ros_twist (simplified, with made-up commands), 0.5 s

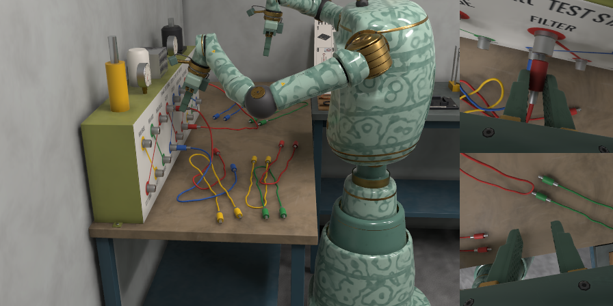R 371 -324 1115, 17 1 -98, 2 -100 -1, 34. L 608 105 1037, 41 0 -91, 0 -100 0, 17. Base. Camera 240 1773 1586, 12 -91 -39, -99 -12 -3

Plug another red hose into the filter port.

right_twist: {linear: {x: -0.001, y: 0.000, z: 0.000}, angular: {x: 0.00, y: 0.00, z: 0.00}}
right_gripper: {position: 0.034}
left_twist: {linear: {x: 0.029, y: 0.001, z: 0.000}, angular: {x: 0.00, y: 0.00, z: 0.00}}
left_gripper: {position: 0.000}
cmd_vel: {linear: {x: 0.000, y: 0.000}, angular: {z: 0.000}}
